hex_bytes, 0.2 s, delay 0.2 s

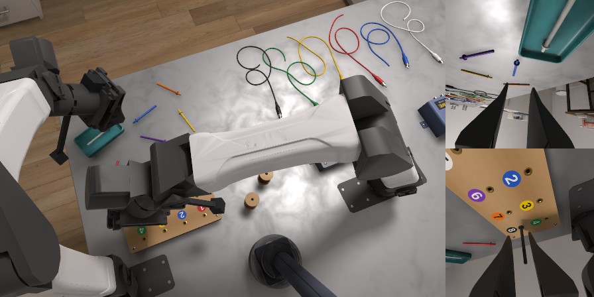R -136 605 101, -47 88 -7, 14 -1 -99, 24. L -233 602 312, 46 77 45, -69 -1 72, 30. Camera 667, 1 93 36, 100 -1 0

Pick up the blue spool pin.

8AB7FE79A800807800AEC7FF7E682F8118117F3988
